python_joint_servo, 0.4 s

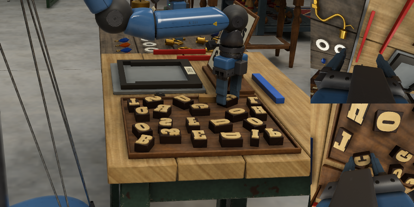R joints 6 23 71 0 -94 53, 572 -270 27, 0 0 -100, -86 -51 0, 49. L joints 7 23 81 0 -104 -7, 570 274 82, 0 0 -100, 0 -100 0, 94. Torso joints 739. Base. Camera 39 -1546 536, 23 90 -36, 97 -24 2
right.servo_j([0.110, 0.402, 1.243, -0.002, -1.647, 0.926])
right.gripper.move(0.049)
left.servo_j([0.119, 0.404, 1.411, 0.000, -1.815, -0.119])
left.gripper.move(0.094)
torso.move(0.739)
base.move(0.000, 0.000, 0.000)

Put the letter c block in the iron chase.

right.servo_j([0.109, 0.399, 1.336, -0.002, -1.736, 0.918])
right.gripper.move(0.039)
left.servo_j([0.120, 0.403, 1.413, 0.000, -1.815, -0.120])
